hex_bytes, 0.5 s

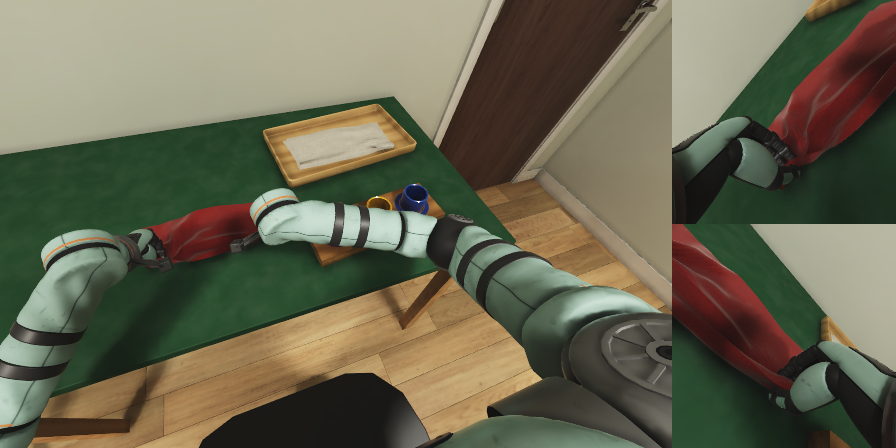R -116 520 349, -1 100 2, -33 -2 94, 0, tips 13 32 103, 18 44 104, 4 45 104. L -337 519 271, -1 100 2, 33 2 -94, 4, tips 14 -31 104, 18 -47 105, 4 -47 104. Base. Camera 531, 4 81 58, 100 -5 0

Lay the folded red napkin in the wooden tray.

7F880E6B2800800800FFF8108897CF7F67A27D98007CC7F881C7F369F8108077E5FF581875A7B57F886A7C97FF83F7E8800800800
